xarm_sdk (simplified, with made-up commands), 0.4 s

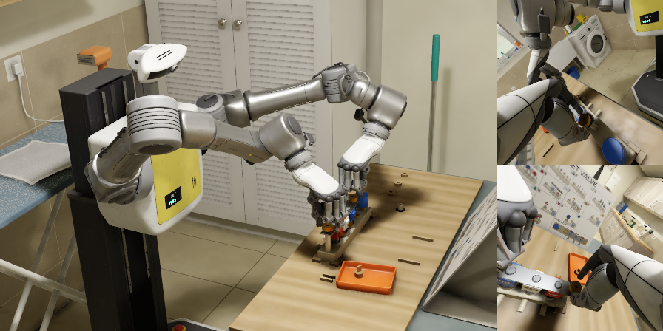R 599 -101 111, 3 0 -100, 97 -26 3, 17, tips 15 27 134, 17 74 136, 7 47 79, -11 44 71. L 597 58 111, 0 -4 -100, 32 95 -3, 16, tips 15 -28 134, 17 -74 135, 7 -47 80, -11 -44 71. Base. Camera 1183 -1477 954, -45 79 -42, 88 47 -6
right.set_servo_cartesian([599.2, -100.6, 110.7, 178.3, -0.5, 75.2])
right.set_gripper_position(143)
right.move_thumb(14.7, 27.0, 134.1)
right.move_index(16.6, 73.9, 135.5)
right.move_middle(6.9, 47.4, 78.6)
right.move_ring(-10.6, 43.6, 71.2)
left.set_servo_cartesian([597.3, 58.2, 111.5, -178.1, 0.9, 161.2])
left.set_gripper_position(134)
left.move_thumb(14.9, -27.9, 133.8)
left.move_index(16.8, -74.1, 135.4)
left.move_middle(6.6, -46.8, 79.8)
left.move_ring(-10.7, -43.6, 71.2)
base.move(0.0, 0.0, 0.0)

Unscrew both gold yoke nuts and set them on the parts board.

right.set_servo_cartesian([598.1, -99.8, 109.0, 177.8, 0.0, 41.4])
right.set_gripper_position(136)
right.move_thumb(14.9, 27.0, 134.0)
right.move_index(16.5, 73.6, 135.5)
right.move_middle(6.6, 47.7, 79.6)
right.move_ring(-10.6, 43.2, 70.6)
left.set_servo_cartesian([596.2, 56.4, 109.5, -177.5, -0.1, 127.2])
left.set_gripper_position(133)
left.move_thumb(15.3, -28.6, 133.8)
left.move_index(16.6, -73.9, 135.4)
left.move_middle(6.2, -46.4, 79.4)
left.move_ring(-10.8, -44.0, 70.6)
